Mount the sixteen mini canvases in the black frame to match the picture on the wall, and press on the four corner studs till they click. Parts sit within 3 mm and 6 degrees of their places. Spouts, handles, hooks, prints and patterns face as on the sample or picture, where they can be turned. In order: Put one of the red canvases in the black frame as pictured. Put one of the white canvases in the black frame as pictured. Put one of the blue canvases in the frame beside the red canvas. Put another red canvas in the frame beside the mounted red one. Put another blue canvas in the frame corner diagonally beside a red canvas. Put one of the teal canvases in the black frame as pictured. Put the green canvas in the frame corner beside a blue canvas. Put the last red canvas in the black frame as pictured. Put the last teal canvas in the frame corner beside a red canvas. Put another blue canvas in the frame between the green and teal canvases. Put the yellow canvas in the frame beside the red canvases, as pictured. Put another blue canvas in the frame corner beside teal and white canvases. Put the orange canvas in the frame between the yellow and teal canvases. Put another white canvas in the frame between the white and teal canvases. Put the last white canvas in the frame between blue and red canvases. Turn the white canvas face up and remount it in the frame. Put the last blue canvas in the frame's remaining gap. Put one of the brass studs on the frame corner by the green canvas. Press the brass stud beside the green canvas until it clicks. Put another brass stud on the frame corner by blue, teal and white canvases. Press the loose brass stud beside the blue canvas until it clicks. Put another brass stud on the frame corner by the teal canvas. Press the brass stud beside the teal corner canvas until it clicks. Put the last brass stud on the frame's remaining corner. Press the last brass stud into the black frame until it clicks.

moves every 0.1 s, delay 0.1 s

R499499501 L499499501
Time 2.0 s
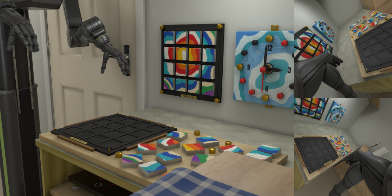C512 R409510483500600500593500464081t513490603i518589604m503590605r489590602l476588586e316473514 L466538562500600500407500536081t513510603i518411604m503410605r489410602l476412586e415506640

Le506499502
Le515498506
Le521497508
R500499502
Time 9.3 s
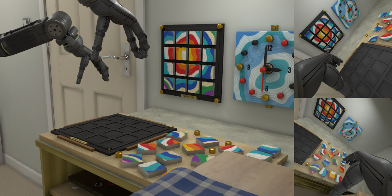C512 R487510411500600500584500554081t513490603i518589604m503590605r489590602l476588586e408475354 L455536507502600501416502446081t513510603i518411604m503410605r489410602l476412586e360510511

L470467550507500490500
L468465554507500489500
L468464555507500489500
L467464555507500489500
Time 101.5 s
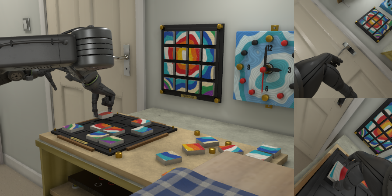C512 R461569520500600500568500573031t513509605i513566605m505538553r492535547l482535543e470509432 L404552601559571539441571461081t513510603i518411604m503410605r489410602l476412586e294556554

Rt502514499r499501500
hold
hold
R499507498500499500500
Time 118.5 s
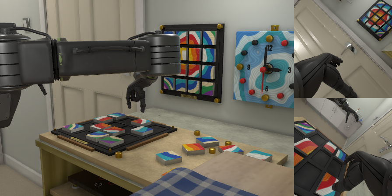C512 R495563511500600500436500577039t512504605i512575605m505537562r492534555l482533549e510511421 L399552575547571552453571448081t513510603i518411604m503410605r489410602l476412586e306556502

R556500449499510500500l500500501
R556500449499510500500
R556500449499510500500l500499501e507502455
R555499449500510500500e505501458
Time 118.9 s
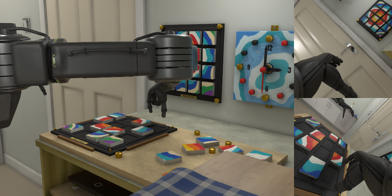C512 R513563496500600500445500584039t512504605i512575605m505537562r492534555l482533550e513512405 L399552575547571552453571448081t513510603i518411604m503410605r489410602l476412586e306556502

R555499449500511500500e502500461
R555499449500511500500e501501465
R555500450499510500500e499501469
R550504454499509499500
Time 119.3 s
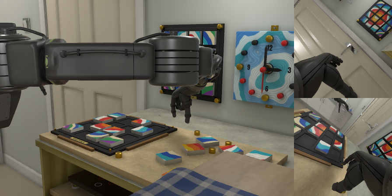C512 R531563480499600500455499589039t512504605i512575605m505537562r492534555l482533550e514512393 L399552575547571552452571448081t513510603i518411604m503410605r489410602l476412586e306556502

R544510460500508499500
R533517469500506499500
R524522477500505500500
R513518486
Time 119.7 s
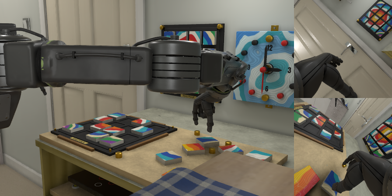C512 R543568469500600500462499592039t512504605i512575605m505537562r492534555l482533550e513515388 L399552575547571552452571448081t513510603i518411604m503410605r489410602l476412586e306556502

hold
hold
R500500499
hold
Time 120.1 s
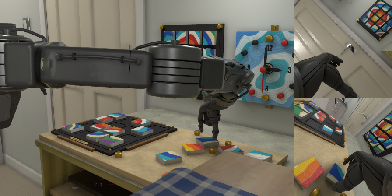C512 R545571468500600500463500593039t512504605i512575605m505537562r492534555l482533550e513516388 L399552575547571552452571448081t513510603i518411604m503410605r489410602l476412586e306556502

hold
hold
hold
R499499500
R498499500
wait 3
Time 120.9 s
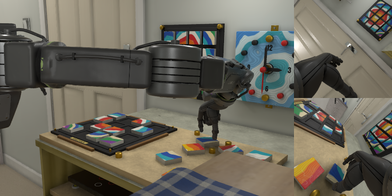C512 R545570468500600500463500593039t512504605i512575605m505537562r492534555l482533550e513516388 L399552575547571552452571448081t513510603i518411604m503410605r489410602l476412586e306556502

R499506500
R499512501
R499514501
R499512500t500501500i500498500
R499508500t500504500i500496500
